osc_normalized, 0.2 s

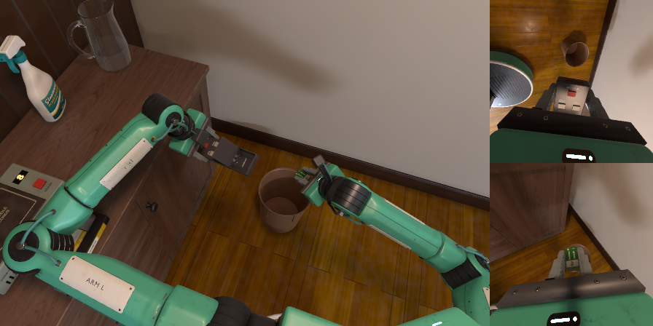R 553 197 773, 49 57 -66, 87 -40 29, 25. L 503 464 852, 29 -33 -90, 93 -13 35, 59. Camera 33 201 1639, 49 16 -85, 33 -94 1

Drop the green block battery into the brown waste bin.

[0.130, 0.026, -0.243, 0.051, 0.036, -0.051, 1.00, -0.080, 0.287, -0.006, 0.072, 0.084, 0.044, 0.11]
